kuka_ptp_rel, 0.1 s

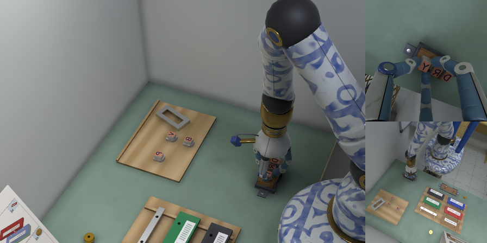R joints 4 33 -29 140 61 21 5, 318 -138 46, 3 4 -100, -5 -100 -4, 22, tips 0 -18 147, 16 10 147, -17 9 147. Torso joints 550. Base. Camera 48 851 1247, 32 -63 -71, -91 -41 -5

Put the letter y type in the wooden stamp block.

GRIP(26.1)
SET_thumb({thumb_x 0.0, thumb_y -1.4, thumb_z 0.2})
